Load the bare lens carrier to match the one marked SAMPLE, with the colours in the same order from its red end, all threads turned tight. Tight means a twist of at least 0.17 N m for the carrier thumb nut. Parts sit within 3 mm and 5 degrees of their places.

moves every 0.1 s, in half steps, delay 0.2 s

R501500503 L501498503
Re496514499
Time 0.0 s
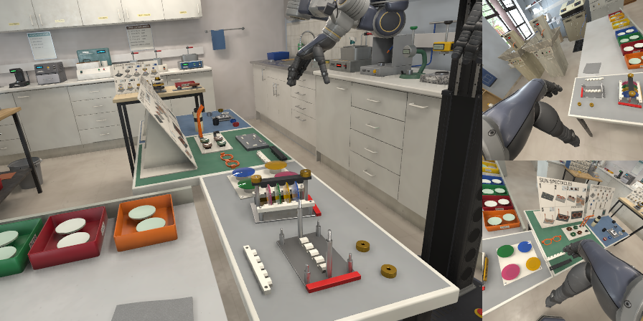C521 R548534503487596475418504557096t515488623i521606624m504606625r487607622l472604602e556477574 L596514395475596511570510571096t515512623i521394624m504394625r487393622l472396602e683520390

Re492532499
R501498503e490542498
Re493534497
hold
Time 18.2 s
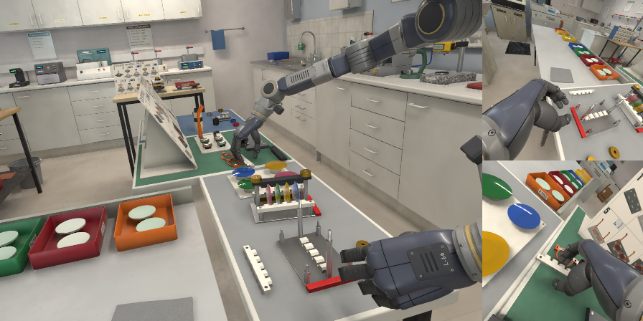C521 R500597519500600501406500467036t515521624i524572626m507573625r490540566l479539559e594520512 L537577346480565574597500526018t515470625i524437625m506437625r490460566l478461560e647569319

R521498506
R516498504
hold
R495498496
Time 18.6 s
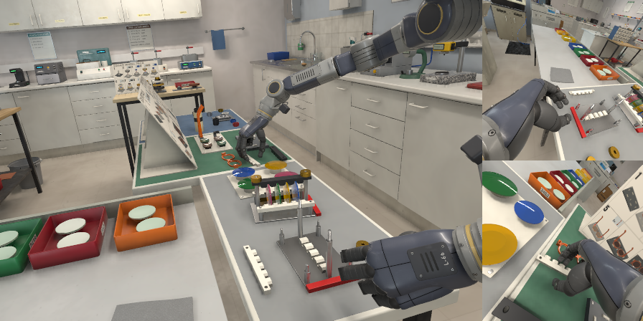C521 R504597521500600501406500467036t515521624i524572626m507573625r490540566l479539559e597519513 L537577346480565574597500526018t515470625i524437625m506437625r490460566l478461560e647569319

R488498493
R489498494
hold
hold
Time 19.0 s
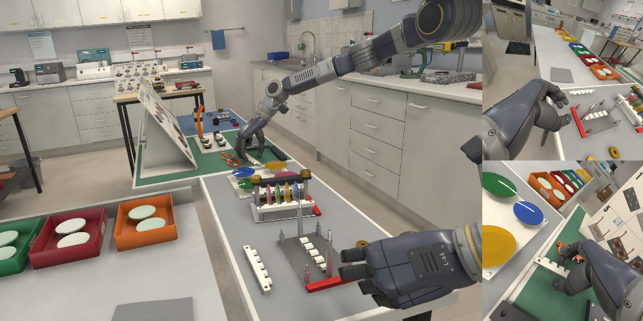C521 R502597520500600501406500467036t515521624i524572626m507573625r490540566l479539559e596520513 L537577346480565574597500526018t515470625i524437625m506437625r490460566l478461560e647569318

hold
hold
R503502497499494502500
R503506493497488501500
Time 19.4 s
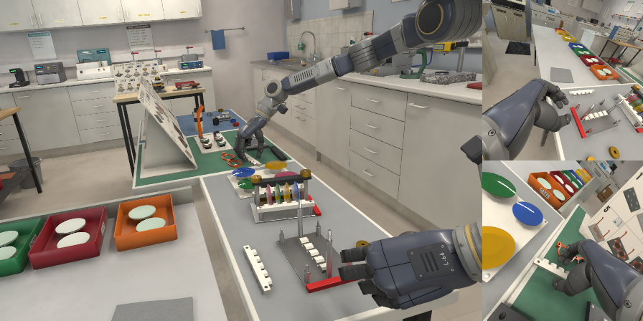C521 R502597520500600501406500467036t515521624i524572626m507573625r490540566l479539559e596520512 L537577346480565574597500526018t515470625i524437625m506437625r490460566l478461560e647569319

R502506494498490499500
R503504499
hold
hold
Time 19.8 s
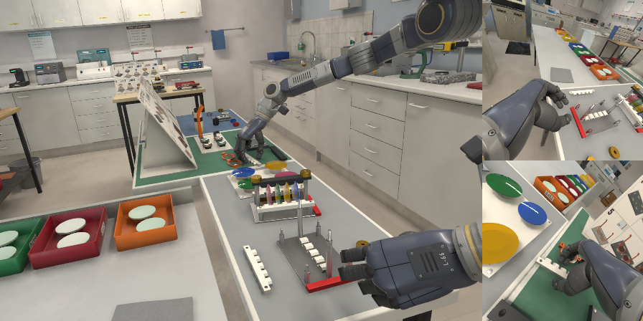C521 R502599519500600500408500461036t515521624i524572626m507573625r490540566l479539559e594522511 L537577346480565574597500526018t515470625i524437625m506437625r490460566l478461560e647569319

Rt500505500i500495500m500496500
Rm500495500
Rt500505500i500494500m500495500
Rt500505500i500494500m500495500
Ri500494500m500495500
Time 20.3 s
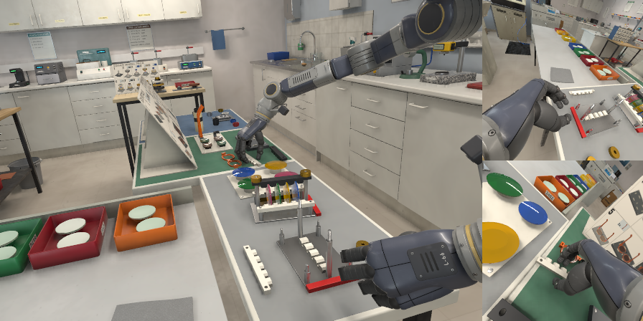C521 R502599519500600500408500461028t515525624i524568626m507569625r490540566l479539559e594522511 L537577346480565574597500526018t515470625i524437625m506437625r490460566l478461560e647569319

Rt500504500i500494500m500495500
Rt500504500i500494500m500495500
Rt499500500i500498500m500495500
Rm500494500
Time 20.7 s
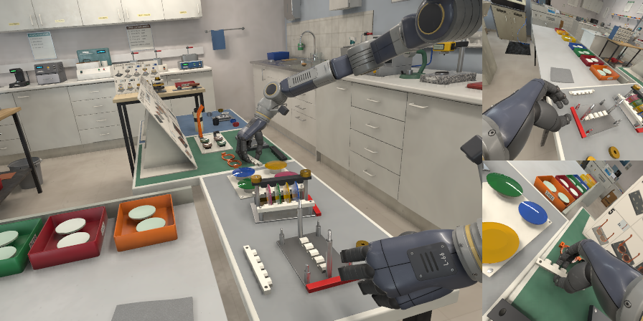C521 R502599519500600500408500461019t515528625i524561626m507563625r490540566l479539559e594522511 L537577346480565574597500526018t515470625i524437625m506437625r490460566l478461560e647569318

Rt500506499i499496499m499498499
Rt501514497i499493498m499497498r500501498l500500498
Rt502520494i498491497m499495496r500500497
Rm500494497r500500497l501500497
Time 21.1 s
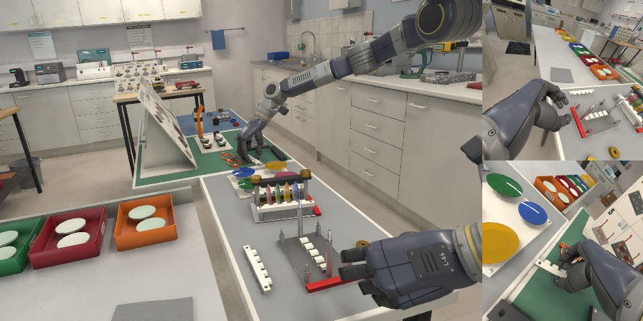C521 R502599519500600500408500461017t515528625i524559626m506560626r490540566l479539559e594522511 L537577346480565574597500526018t515470625i524437625m506437625r490460566l478461560e647569318

Ri498490497m500492497r500500497
Rt502517495r500500497l501501498
Rr500500497l500500498
Rr500500497l500500498
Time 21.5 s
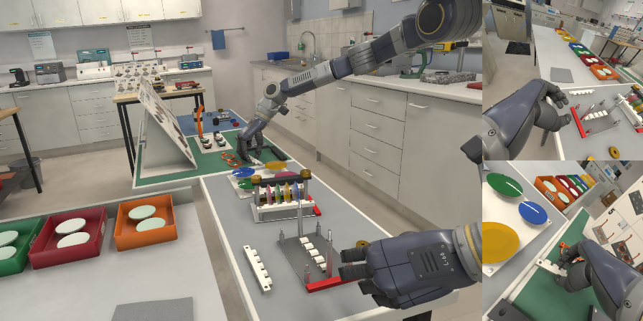C521 R502599520500600500408500461015t515530624i524559626m507561625r490540562l479540556e594522511 L537577346480565574597500526018t515470625i524437625m506437625r490460566l478461560e647569318

R501494496
R503468493r500501497l500501498
R506440485502502501500e519458518
R513426460e530442522
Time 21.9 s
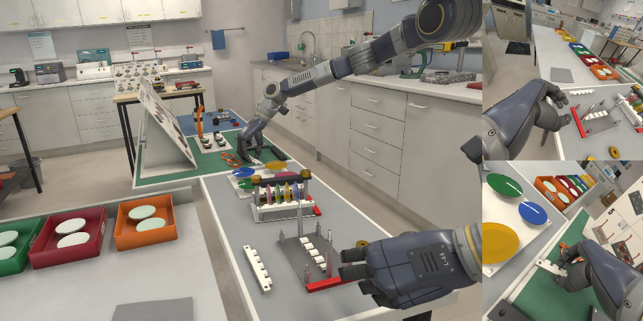C521 R502599519500600499408500461015t515530624i524559626m507560626r491540559l479540554e594522511 L537577346480565574597500526018t515470625i524437625m506437625r490460566l478461560e647569318

R519426432500504500500r499501499l500501498e537436520
R524438415e530434516
R525450405498504499500e520438510
R525458400498504499500i498489496r500502499e511434506
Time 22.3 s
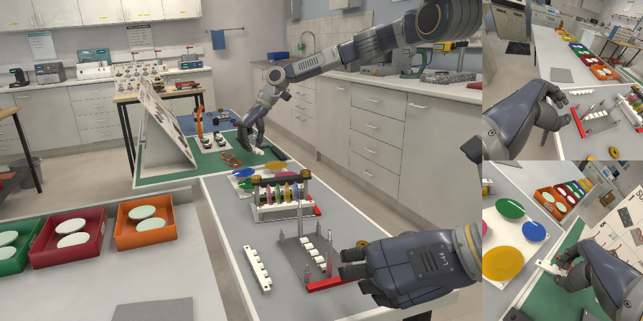C521 R505583509500600501407500463015t515530624i524559626m507560626r490541557l478541551e603506517 L537577346480565574597500526018t515470625i524437625m506437625r490460566l478461560e647569318

R525466398497504501500e498424499
R528472397499504502500e481422493
R529472395500504500500e468416484
R527474395498504499500
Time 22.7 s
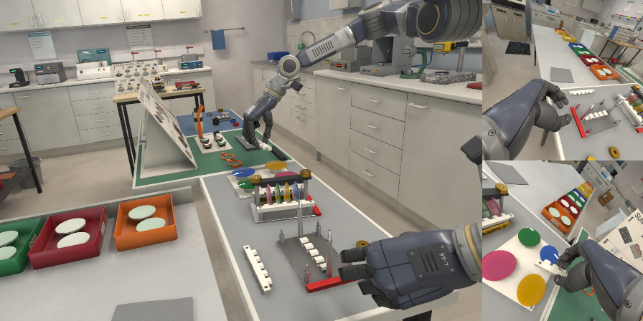C521 R510575487499600500406499466015t515530625i524559626m507560625r490543556l478542551e602489517 L537577346480565574597500526018t515470625i524437625m506437625r490460566l478461560e647569319

R529482394e462458481
R528482393498504499500e472502494
R527484395498506499500e470530499
R528486397498506499500e464542499
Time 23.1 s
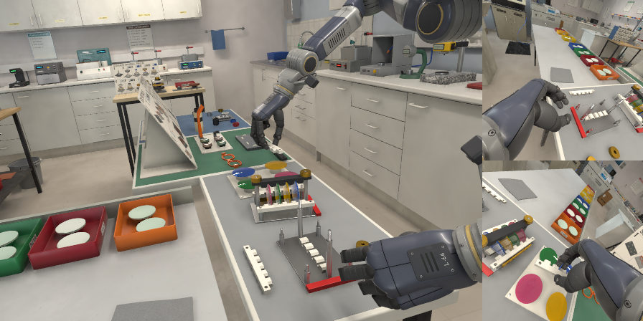C521 R516570466500600500405500467015t515530625i524559626m507560625r490543556l478542551e596478513 L537577346480565574597500526018t515470625i524437625m506437625r490460566l478461560e647569319

R526488397500504500500e448546491
R526490397500504500500e434546482
R527492395500504500500e421542470
R527494395500504500500e410538455
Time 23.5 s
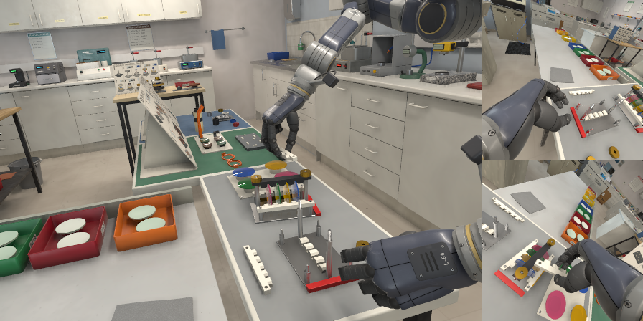C521 R522567440500600500404500471015t515530625i524559626m507560625r490543556l478542551e584489511 L537577346480565574597500526018t515470625i524437625m506437625r490460566l478461560e647569319

R527496395500504500500e403536440
R529498395500504500500t503518495e400536424
R529502394500504500500e404538408
R529506394500504500500e411536396
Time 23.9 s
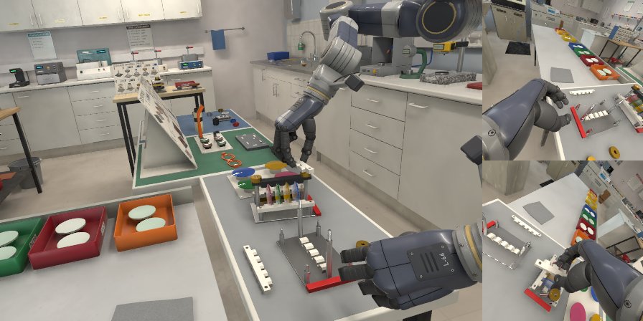C521 R527566420500600499403500474015t515530625i524559626m507560625r490543556l478542551e568495502 L537577346480565574597500526018t515470625i524437625m506437625r490460566l478461560e647569319

R529510395500504500500e423532387
R527518399500504500500e438534382
R525530407499504502500e454536391
R519556439e477542425
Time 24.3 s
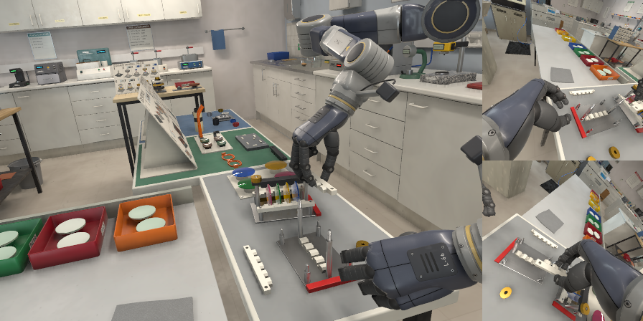C521 R533567396500600499403500477015t515530625i524559626m507560625r490543556l478542551e549503480 L537577346480565574597500526018t515470625i524437625m506437625r490460566l478461560e647569319

R510576474e496544460
R504572495500500500500
R502556501
R502530501
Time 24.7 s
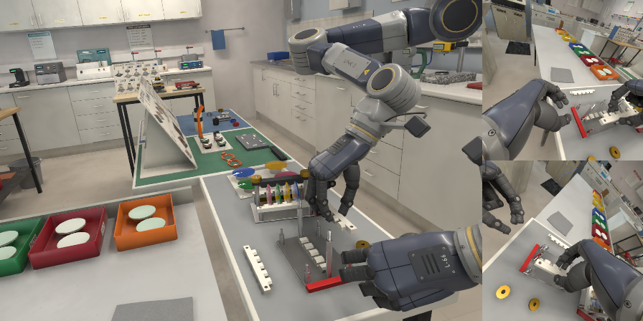C521 R537581382499600500402499479015t515530625i524559626m507560625r490543556l478542551e543514462 L537577346480565574597500526018t515470625i524437625m506437625r490460566l478461560e647569319

R502508501
hold
hold
hold
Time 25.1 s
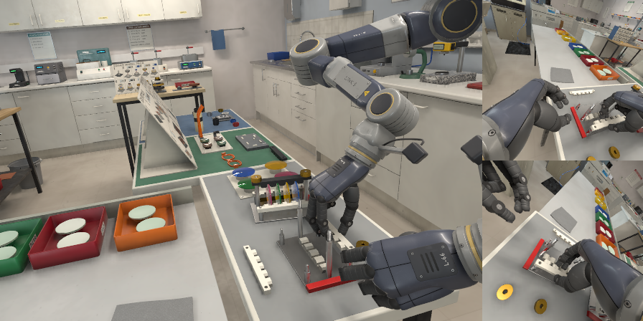C521 R537587382499600500402499479015t515530625i524559626m507560625r490543556l478542551e544517462 L537577346480565574597500526018t515470625i524437625m506437625r490460566l478461560e647569319

hold
R501500503
hold
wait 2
R501502503499500497500
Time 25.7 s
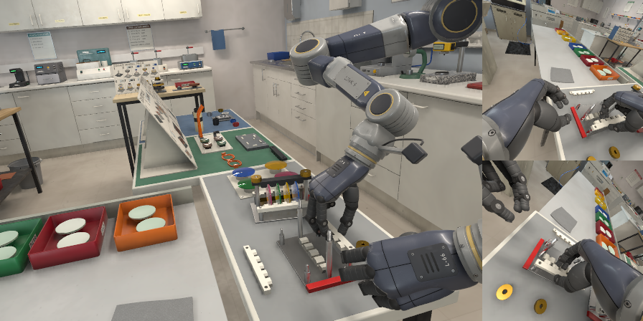C521 R537587382499600500402499479015t515530625i524559626m507560625r490543556l478542551e544517462 L537577346480565574597500526018t515470625i524437625m506437625r490460566l478461560e647569319

R501504503
R501502503
hold
hold
hold
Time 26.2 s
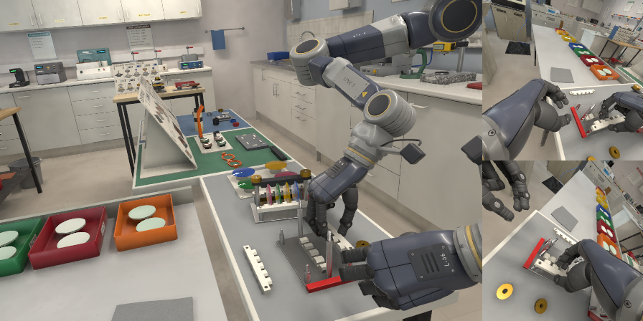C521 R536588382500600499402500479015t515530625i524559626m507560625r490543556l478542551e544517463 L537577346480565574597500526018t515470625i524437625m506437625r490460566l478461560e647569319

R502500501498500499500
R502502501
R504506501
R502508501
R502510501
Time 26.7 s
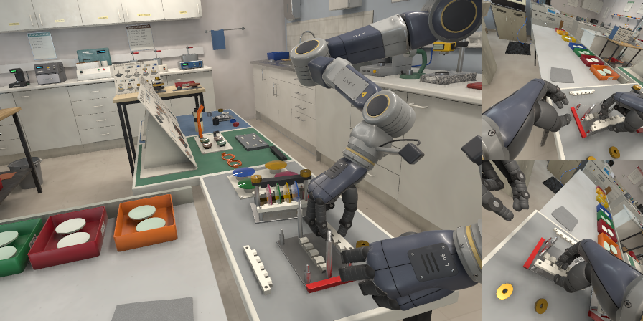C521 R537588382501600498402501479015t515530625i524559626m507560625r490543556l478542551e544518463 L537577346480565574597500526018t515470625i524437625m506437625r490460566l478461560e647569319

R502510501
R502510501e498498493
R502508501e498496495
R502504501e501502498
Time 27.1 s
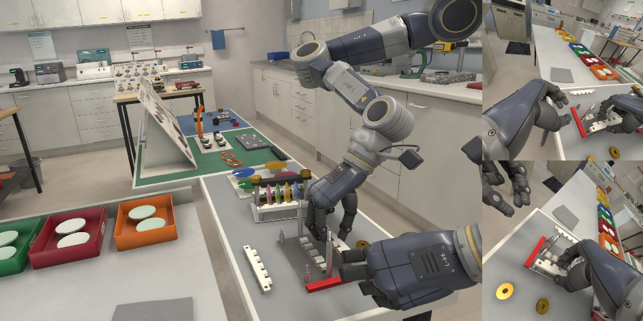C521 R537591382501600498402501479015t515530625i524559626m507560625r490543556l478542551e544519463 L537577346480565574597500526018t515470625i524437625m506437625r490460566l478461560e647569319

hold
hold
Rt502514496i499492497m499495497
Rt501505499i500497499m500498499
Rt500499500i500501500m500501500
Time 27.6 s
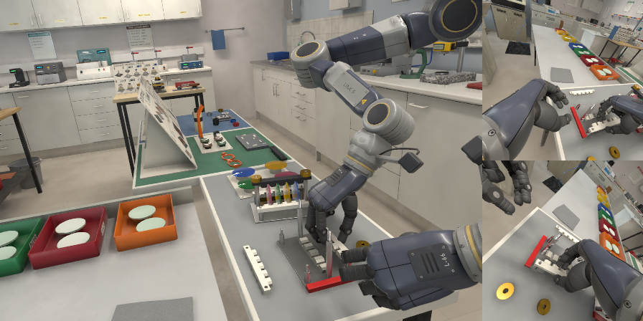C521 R537592382501600498402500479015t515530625i524559626m507560625r490543556l478542551e544519462 L537577346480565574597500526018t515470625i524437625m506437625r490460566l478461560e647569319

Rt500498500i499502500m500502500
Rt500497500i499503500m500503500
Rt500496500i500504500m500504500
Rt500493500i500510500m500508500r500498503l500499504
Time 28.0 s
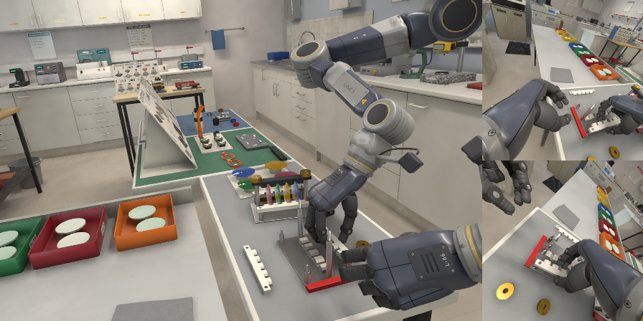C521 R537592382501600498402501479019t515528625i524561626m506562625r490543556l478542551e544519462 L537577346480565574597500526018t515470625i524437625m506437625r490460566l478461560e647569319

Rt500497500r500498506l500499503
Ri500505499r500499504l501498506
Rr500500502l500499503
Rr500500502
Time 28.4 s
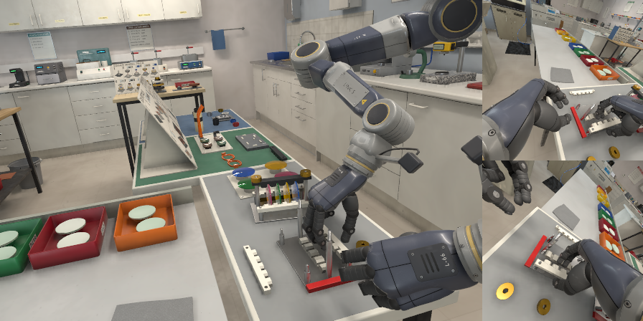C521 R537592382501600498402501479032t515522625i524569626m506569625r490541559l478541553e544519462 L537577346480565574597500526018t515470625i524437625m506437625r490460566l478461560e647569319

Rl500500502
Rr500500502
Rr500500502
Rr500500502l501500502
Rr500500502
hold
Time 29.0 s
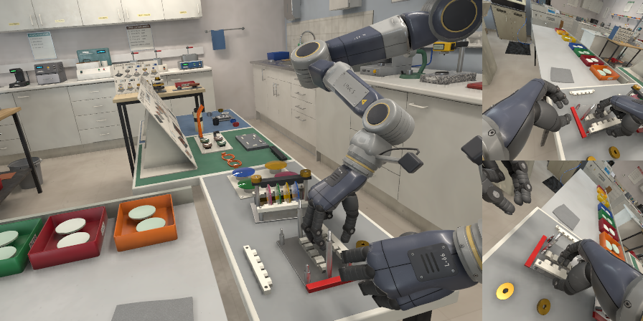C521 R537592382501600498402501479033t515523625i524570625m506570625r490541564l478539558e544519462 L537577346480565574597500526018t515470625i524437625m506437625r490460566l478461560e647569319

R502494501t500498499i500503500m500503500r500499501
R502472501r500499501
R502444501
R502420501t500499500e492458505
R496412500e490446503
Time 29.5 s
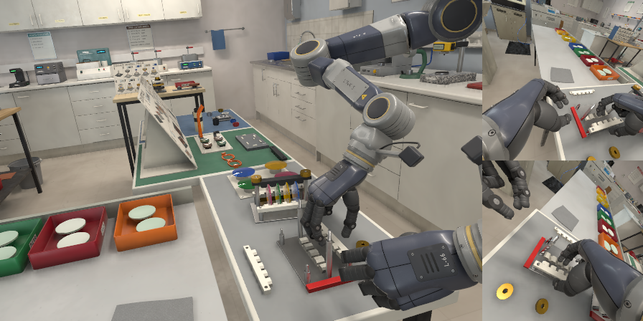C521 R536586382501600498402500479037t515521624i524573625m506573625r490540566l479539560e544516463 L537577346480565574597500526018t515470625i524437625m506437625r490460566l478461560e647569319

R465428495502498501500
R431454489
R413480486500498500500
R406500488500496500500e498494493
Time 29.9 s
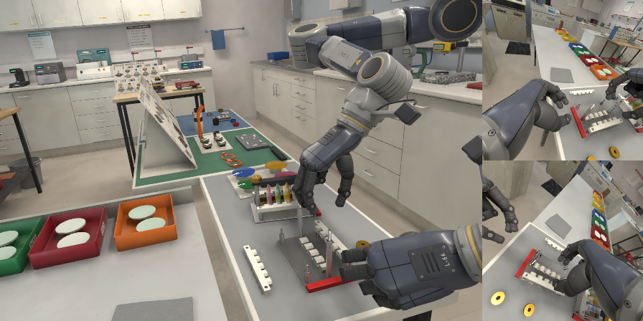C521 R529570381501600499402500478038t515520624i524573625m506573625r490540566l479539560e542507465 L537577346480565574597500526018t515470625i524437625m506437625r490460566l478461560e647569319

R409520487e496500488
R415536487499498502500e496514481
R433550492501496503500e498526478
R451560494e500532478
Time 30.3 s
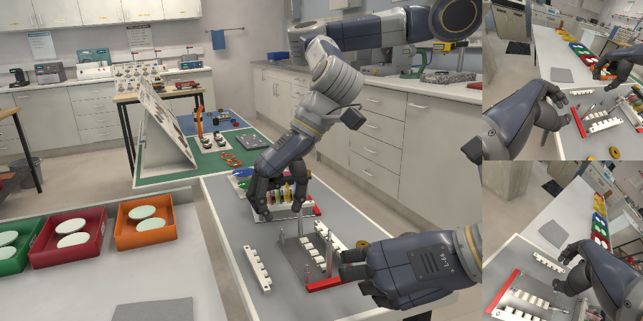C521 R508574378501600499403501476038t515520624i524573625m506573625r490540566l479539560e542507462 L537577346480565574597500526018t515470625i524437625m506437625r490460566l478461560e647569319

R474560496e502532484
R490550498499498502500e502528488
R500528500
hold
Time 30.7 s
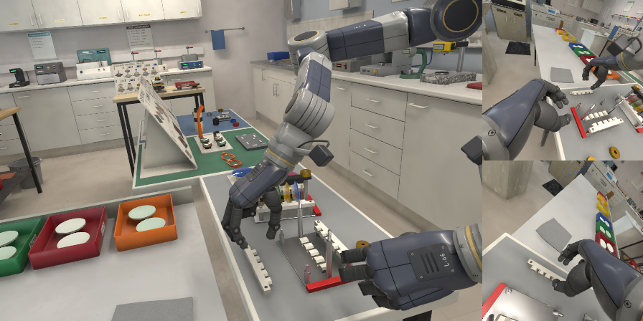C521 R500585377501600500403501475038t515520624i524573625m506573625r490540566l479539560e542512459 L537577346480565574597500526018t515470625i524437625m506437625r490460566l478461560e647569319

hold
R502500501
R502502501
R502514501
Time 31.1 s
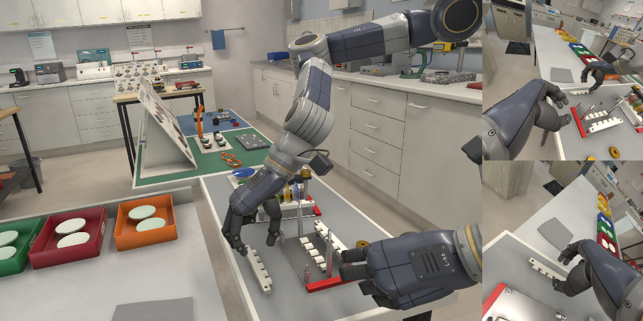C521 R500588377500600500403500474038t515520624i524573625m506573625r490540566l479539560e542514458 L537577346480565574597500526018t515470625i524437625m506437625r490460566l478461560e647570319

R502528501
R502532501
R502532501
R502534501499502502500e502516488
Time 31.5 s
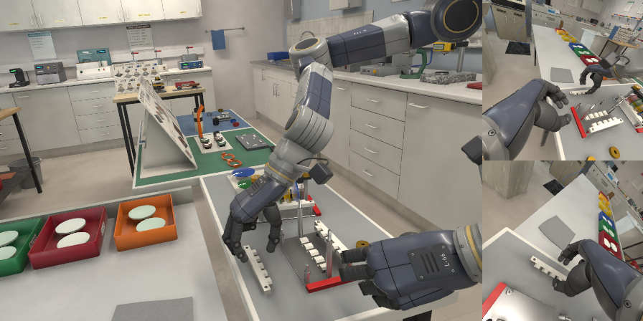C521 R500593377500600500403500474038t515520624i524573625m506573625r490540566l479539560e543517458 L537577346480565574597500526018t515470625i524437625m506437625r490460566l478461560e647570319

R502532501
R502516501500500500500
hold
hold
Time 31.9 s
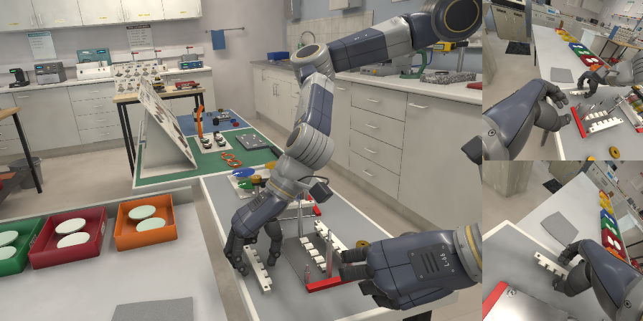C521 R500599377500600500403500475038t515521624i524573625m506573625r490540566l479539560e543520456 L537577346480565574597500526018t515470625i524437625m506437625r490460566l478461560e647569319

Rt500504500i500497500m500496500
Ri500496500m500495500
Rt500505500i500496500m500495500
R501502503i500496500m500495500
Rt500505500i500496500m500495500
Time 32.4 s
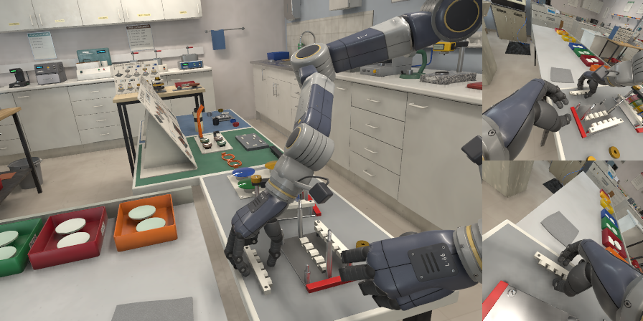C521 R500599377500600500403500475033t515522624i524570625m506570625r490540566l479539560e543520456 L537577346480565574597500526018t515470625i524437625m506437625r490460566l478461560e647569319

Ri500496500m500495500
Rt500505500i500496500m500495500
Rt500506500i500496500m500495500
Rt500507500i500496500m500495500
